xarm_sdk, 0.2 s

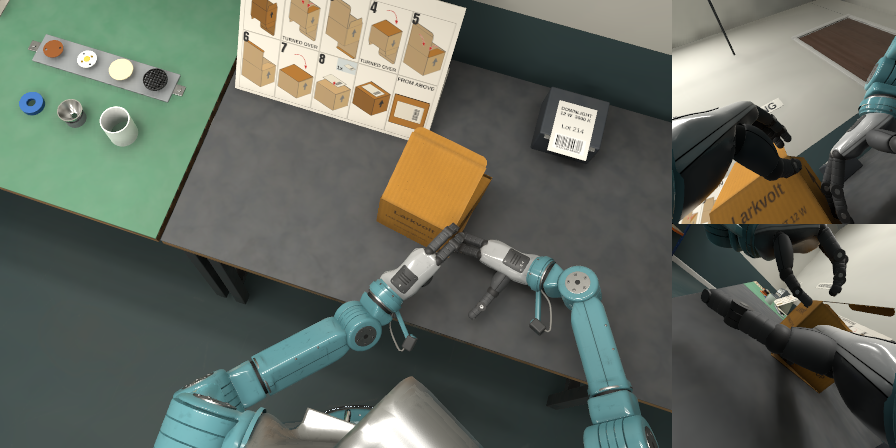R 513 -47 824, 12 44 -89, 24 86 46, 54, tips 119 18 57, 21 87 126, 4 86 125. L 489 7 952, 83 -42 -38, -34 17 -93, 30, tips 15 -25 125, 21 -69 125, 4 -70 125. Base. Camera 90 83 2102, 30 11 -95, 32 -95 0
right.set_servo_cartesian([512.9, -47.2, 824.4, 152.8, 0.0, 164.4])
right.set_gripper_position(479)
right.move_thumb(119.3, 17.7, 56.6)
right.move_index(21.0, 87.4, 125.9)
right.move_middle(4.2, 86.2, 125.4)
left.set_servo_cartesian([489.2, 7.4, 952.1, -112.1, 0.1, -116.7])
left.set_gripper_position(264)
left.move_thumb(15.2, -24.6, 124.5)
left.move_index(20.9, -69.3, 125.0)
left.move_middle(4.0, -69.5, 125.1)
base.move(0.0, 0.0, 0.0)

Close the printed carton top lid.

right.set_servo_cartesian([512.9, -44.0, 823.4, 152.8, 0.0, 164.5])
right.move_thumb(119.1, 17.6, 57.0)
right.move_index(21.1, 87.3, 125.9)
right.move_middle(4.2, 86.9, 125.4)
left.set_servo_cartesian([489.2, 7.5, 952.1, -112.1, 0.0, -116.7])
left.move_thumb(15.3, -24.0, 124.1)
left.move_index(20.9, -69.4, 125.0)
left.move_middle(4.0, -69.7, 125.1)
base.move(0.1, 0.0, 0.0)
